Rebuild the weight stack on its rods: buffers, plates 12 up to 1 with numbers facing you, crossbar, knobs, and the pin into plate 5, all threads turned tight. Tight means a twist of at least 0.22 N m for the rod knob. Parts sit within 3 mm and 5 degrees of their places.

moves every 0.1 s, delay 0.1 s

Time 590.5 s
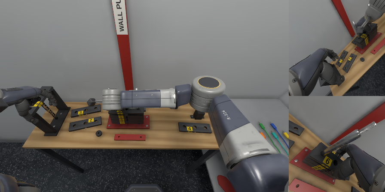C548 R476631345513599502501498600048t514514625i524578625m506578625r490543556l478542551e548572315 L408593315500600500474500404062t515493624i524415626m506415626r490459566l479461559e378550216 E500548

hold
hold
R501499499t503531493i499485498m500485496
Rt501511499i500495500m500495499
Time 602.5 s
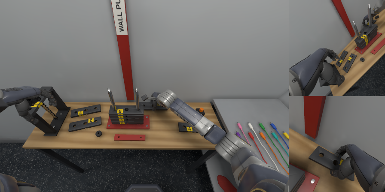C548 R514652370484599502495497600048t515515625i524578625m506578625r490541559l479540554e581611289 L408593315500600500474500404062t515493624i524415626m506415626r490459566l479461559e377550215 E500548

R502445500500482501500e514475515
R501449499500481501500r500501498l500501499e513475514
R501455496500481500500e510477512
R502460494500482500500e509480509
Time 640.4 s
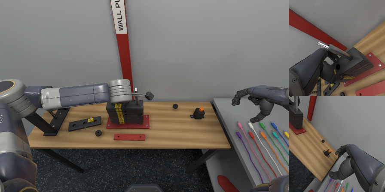C548 R590592314499600500475500597063t515508624i524586626m507586626r490540566l478539559e623579226 L476620346483598502500502400048t514487625i525423625m506423626r490457556l478458551e406566305 E500548

Lt501489499i499505500m500506499
L499499498t500501500i500499500m500499500
Lt500502500i500498500m500498500
Lt500503500i500497500m500498500
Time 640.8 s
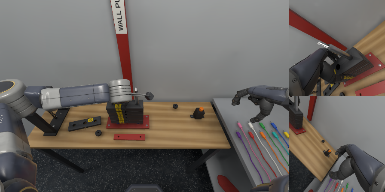C548 R590592315499600500475500597063t515508624i524586626m507586626r490540566l478539559e623579226 L475620346483598502500502400052t514488625i524421626m506421626r490457556l478458551e406566305 E500548

Lt500504500i500497500m500497500
Lt501509499i500490499m500489499r500502504l500501504
Lt501506499i500492499m500491499r500501504l500501503
Lt501503500i499496500m500496499r500502507l501502506
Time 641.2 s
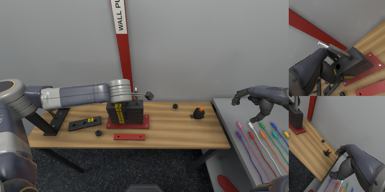C548 R590592315499600500475500597063t515508624i524586626m507586626r490540566l478539559e623579227 L475620346483598502501502400066t515495624i524413625m506413626r490458558l478459553e406566305 E500548

Lt500499501l501501503
L500498499t500499500r500500503l500500503
L501490499t500499500r500500502l500500502
L501482496r500500502
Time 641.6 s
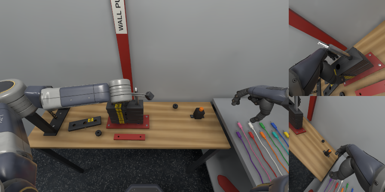C548 R590592315499600500475500597063t515508624i524586626m507586626r490540566l478539559e623579227 L476620346483598502501502400069t515496625i524412625m506411625r490460563l478460557e406566305 E500548

L500482486500499499500l501500501e500491500
L499487474r500500501l501500501e498493499
L494495462500498498500r500500501e493499495
L487503454500496497500e488505491
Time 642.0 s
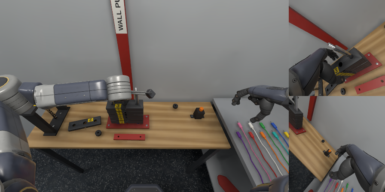C548 R590592315499600500475500597063t515508624i524586626m507586626r490540566l478539559e623578227 L476612338484599502502503400068t515495624i524412625m506411625r490460565l479461559e405562305 E500548

L476509457500496497500
L467515465500496497500
L459518476499495497500e460510461
L455520487499496498500e457504451
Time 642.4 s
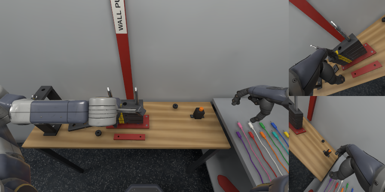C548 R590592315499600500475500597063t515508624i524586626m507586626r490540566l478539559e623579227 L464617321489599502508503400068t515495624i524412625m506411625r490460566l479461559e391567293 E500548

L453521496500496498500e458503442
L453522501500497497500e466502437
L453522506500497498500e473499440
L453521510501497498500e482497446
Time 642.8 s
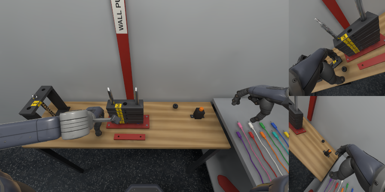C548 R591592315499600500475500597063t515508624i524586626m507586626r490540566l478539559e623578227 L447626320492600501513502401068t515495624i524412625m506411625r490460566l479461559e378568273 E500548

L455522512501497498500
L457523515500496498500
L459525518500496498500e497503479
L463526522501497497500e499505488
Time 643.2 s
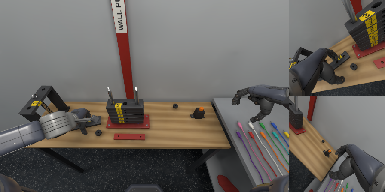C548 R591592315499600500475500597063t515508624i524586626m507586626r490540566l478539559e623578227 L425638327495600500519501402068t515495624i524412625m506411625r490460566l479461559e372568251 E500548

L470527526501497497500e502511502
L477526528501496498500e503515511
L487520524501497499500e504514514
L495512517e504510513
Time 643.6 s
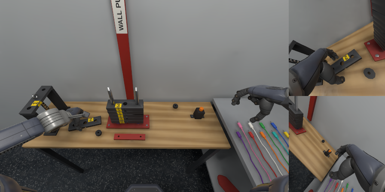C548 R591592315499600500475500597063t515508624i524586626m507586626r490540566l478539559e623578227 L412650339499600500524501403068t515495624i524412625m506411625r490460566l479461559e374573254 E500548

L499505508e502505507
hold
hold
hold
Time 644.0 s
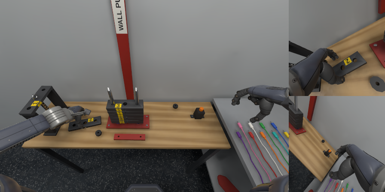C548 R591592315499600500475500597063t515508624i524586626m507586626r490540566l478539559e623579227 L412652342499600501524501403068t515495624i524412625m506411625r490460566l479461559e374575256 E500548

hold
L500500500
hold
L501503499
L502508500
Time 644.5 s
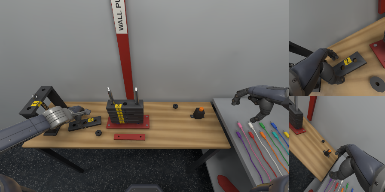C548 R591592315499600500475500597063t515508624i524586626m507586626r490540566l478539559e623579227 L412652342499600501524501403068t515495624i524412625m506411625r490460566l479461559e374575256 E500548

L501512501
L500514500
L500514499
L500513499
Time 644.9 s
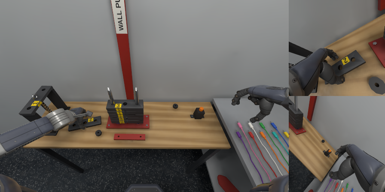C548 R591592315499600500475500597063t515508624i524586626m507586626r490540566l478539559e623578227 L412658342499600501524501403068t515495624i524412625m506411625r490460566l479461559e375580256 E500548

L500509499
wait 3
Lt500499500
hold
L500501500t501499500
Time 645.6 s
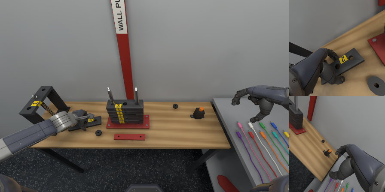C548 R591592315499600500475500597063t515508624i524586626m507586626r490540566l478539559e623579227 L412661343499600501524501403068t515496624i524412625m506412625r490460566l479461559e376582256 E500548

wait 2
Lt501495500i500504500m500504500
Lt500487500i500512500m500512500
Li500512500
Lt500488500i500512500m500512500
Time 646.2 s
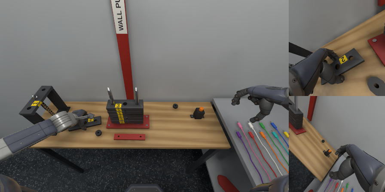C548 R590592315499600500475500597063t515508624i524586626m507586626r490540566l478539559e623579227 L412661343499600501524501403055t515490624i524419626m506419625r490460566l479461559e376582257 E500548

L500501499t500494500i500501500m500501500
Lt501487499i499506499m500506499r500500499l500500499
Lt502472494i499513497m499512496r500500497l500500497
Lt504461490i498520496m499519494
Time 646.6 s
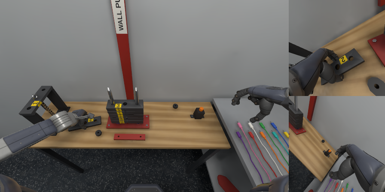C548 R591592315499600500475500597063t515508624i524586626m507586626r490540566l478539559e623579227 L412661343499600501524501403050t514487624i524421626m506421626r490460565l479461559e376582257 E500548

L500500499t504463490r500500497l501499497
L500495499t504461489i498522496m500521494r500500497e498494501
L501489498501501500500l501499498
L506482492501503500500r500500497l500500498
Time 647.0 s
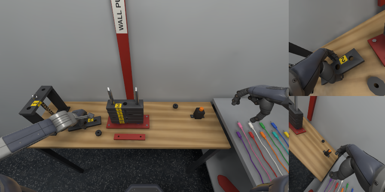C548 R591592315499600500475500597063t515508624i524586626m507586626r490540566l478539559e623578226 L413660342499600500524501403048t515486625i523423626m507422625r490460561l479460555e376580256 E500548

L512478484501505500500
L519478473500507500500t504460488r500499497l500500498
L525482464500510500500e496489481
L530487460500512500500e496492479
